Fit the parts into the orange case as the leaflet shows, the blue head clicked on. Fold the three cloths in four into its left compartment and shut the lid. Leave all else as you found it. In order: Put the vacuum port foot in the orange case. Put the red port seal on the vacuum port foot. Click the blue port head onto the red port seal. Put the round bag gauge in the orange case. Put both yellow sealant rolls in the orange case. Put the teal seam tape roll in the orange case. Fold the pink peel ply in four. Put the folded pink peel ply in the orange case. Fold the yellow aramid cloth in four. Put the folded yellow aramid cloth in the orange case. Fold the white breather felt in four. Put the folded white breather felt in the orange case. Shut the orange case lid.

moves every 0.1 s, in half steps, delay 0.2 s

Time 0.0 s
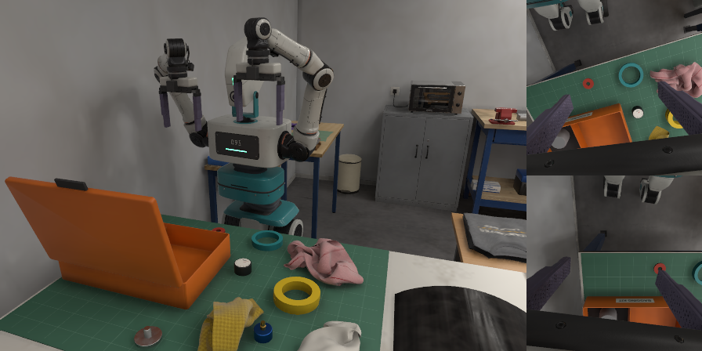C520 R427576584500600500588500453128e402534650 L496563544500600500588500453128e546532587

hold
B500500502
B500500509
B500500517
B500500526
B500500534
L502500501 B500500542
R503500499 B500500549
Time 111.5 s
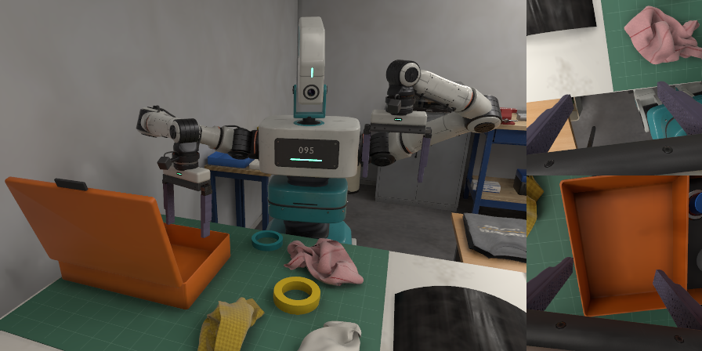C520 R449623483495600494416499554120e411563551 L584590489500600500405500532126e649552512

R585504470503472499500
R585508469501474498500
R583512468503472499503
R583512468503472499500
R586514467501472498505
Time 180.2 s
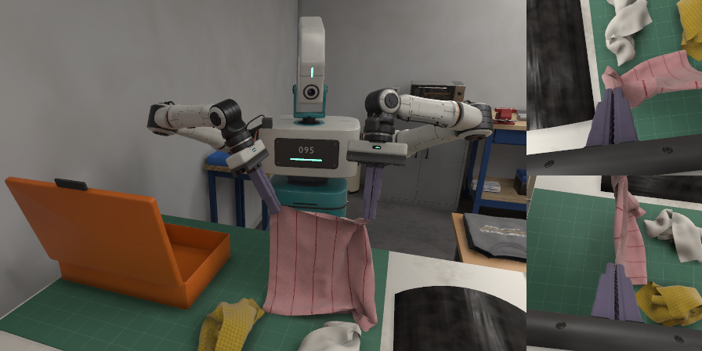C520 R508604468545587483465500406002e425558532 L560600451487593464405499532002e637555500

R511534534501496503500 L513534536510498497500
R511534534501494504500 L513536534510498497500
R511534534502494505500 L513536534510496497500
R511532534503496503500e499498504 L513536536510496497500
R511532534501496503500 L513534536510498497500e511506506
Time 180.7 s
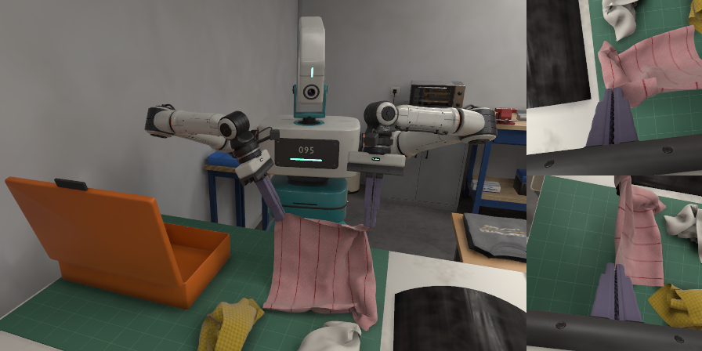C520 R511613478543589485469499405002e423560534 L563610460491596472405500530002e641558500

R510532533501496503500 L513534534510498497500e511506506
R510534533501494503500 L511534534510496497500e509508503
R510534531501494503500 L511536534510496497500e509508503
R510534531501496504500 L513536534510498497500e510514501
R512534532501496504500 L513536534510498497500e510514501
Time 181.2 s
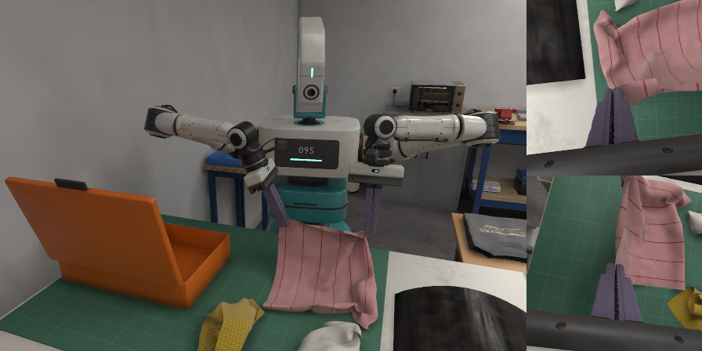C520 R514622487541590488473500404002e422560534 L567620470494598481404500527002e643561502

R512534532503494503500 L511536534508498496500
R510534531503494503500 L510536533507496498500
R509534529501494503500 L510538531507496498500
R509534529501494504500 L513540530507498498500
R509534529501494504500 L513538530507498498500
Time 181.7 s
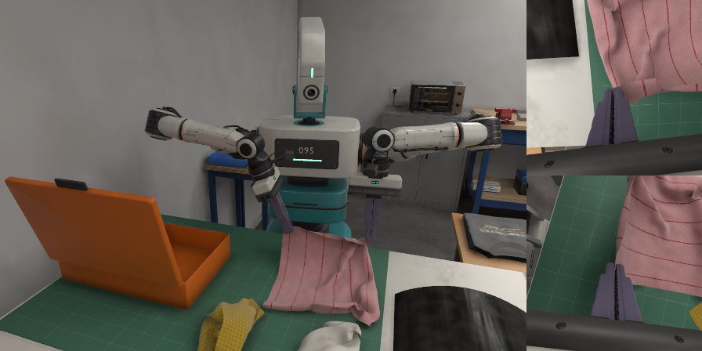C520 R517632495539592492478501403002e424561532 L570630479497599488403500525002e646564502

R510534527501494503500 L510538531509498499500
R509534529501494503500 L510538531509498499500
R509534529501496504500 L513538530507496498500
R509532529501494504500e515496486 L512538532507498498500
R511530529501494503500e515498486 L511536534507498498500
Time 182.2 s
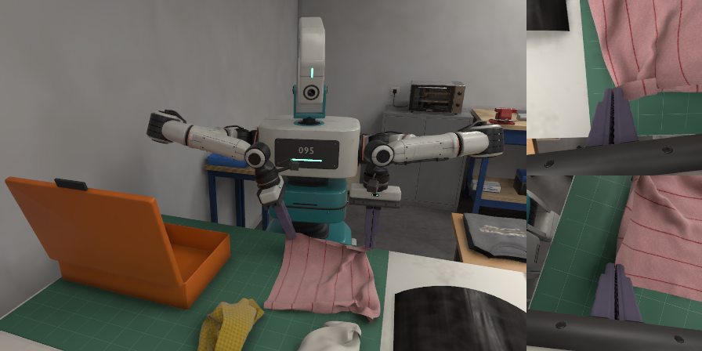C520 R520641503536593494483500401002e426563529 L573641488498600495403500522002e648569502

R510530531499494502500e514502486 L511534534507498498500
R511528534500492500500e514504486 L513532534510498497500
R511526534500492500500 L513532536510500497500
R509520529500494500500 L511524529509500499500
R506512519500496500500 L508516520507500498500
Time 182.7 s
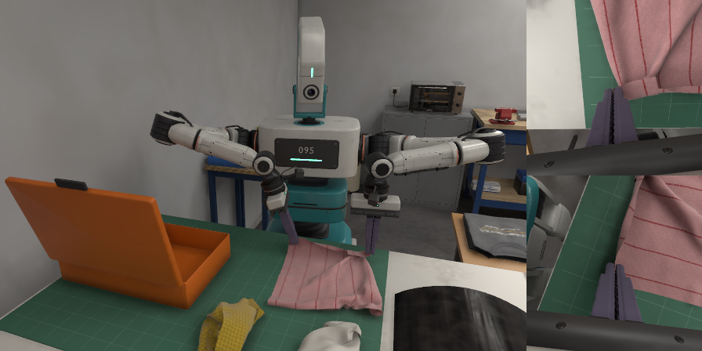C520 R523650512534594496489500401002e430563525 L577651497500600502402500520003e650573503

R503506510 L505508510
hold
hold
hold
L500500500500500500523
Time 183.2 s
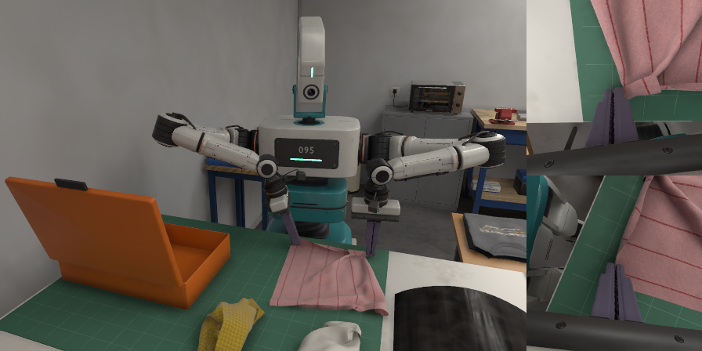C520 R525653516534594497492500400002e431563523 L578655502502600507402500520003e651575503

hold
hold
hold
hold
hold
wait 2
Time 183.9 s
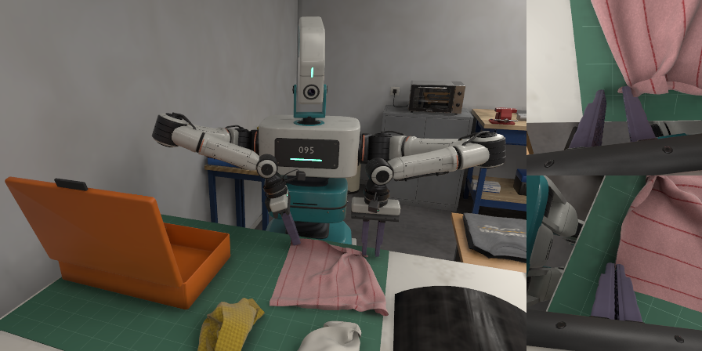C520 R525653516534594497492500400002e431563523 L578655502502600507402500520026e651575503

hold
L502484501497500501503
L504464499497500501505
L505448498496500501500e510476519
L504438495493500502511e509470522
L499432491489502502500
L496434486487502502505
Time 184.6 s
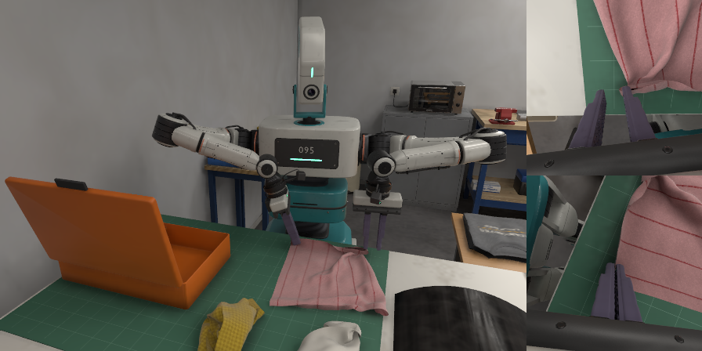C520 R525653516534594497492500400002e431563523 L579648502501600505402500520026e653572506

L491436482486502504500
L485436476486504504506
L482436468484504503500
L477438462484502503506
L474440459486502504500
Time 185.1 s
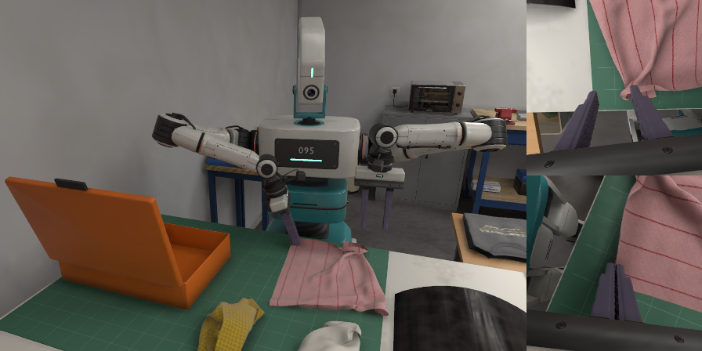C520 R525653516534594497492500400002e431563523 L577629497497600492403499523048e654566510

L470442458486502504500
L474454465489502502500e477470494
L480470474491502501500
L490486486
L498496495497500501503
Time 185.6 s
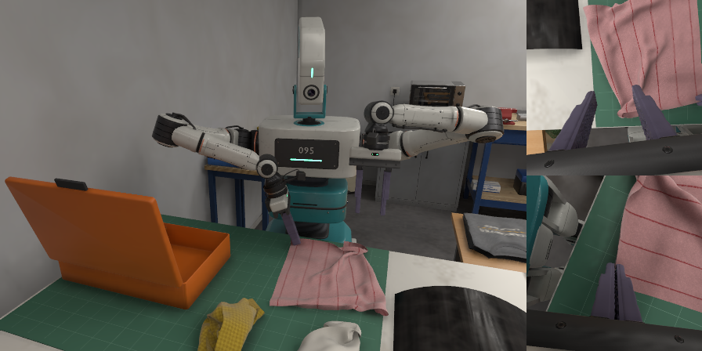C520 R525653516534594497492500400002e431563523 L570613487494598479403500525054e648558508

hold
L500500500500500500500
hold
hold
hold
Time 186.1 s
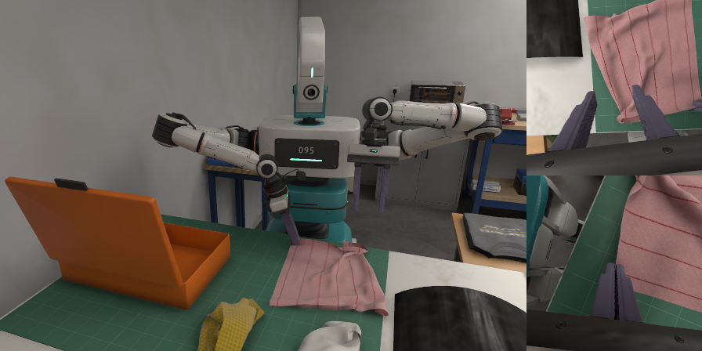C520 R525653516534594497492500400002e431563523 L569611485494597476403500525057e647556508

hold
L500514513505502498507
L499532527510504497522
L499546540514506496500
L500556549519506494514
L498558552521508495500
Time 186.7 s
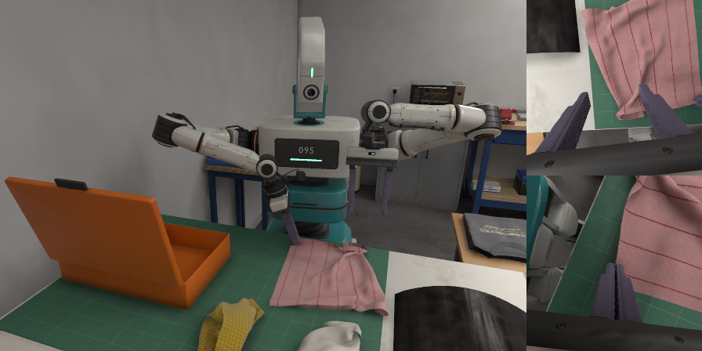C520 R525653516534594497492500400002e431563523 L569615488495598480404500527079e647557507

L499556551521508495507
L500546542517506495500e490508486
L501532528511504498500e492504493
L499514515
hold
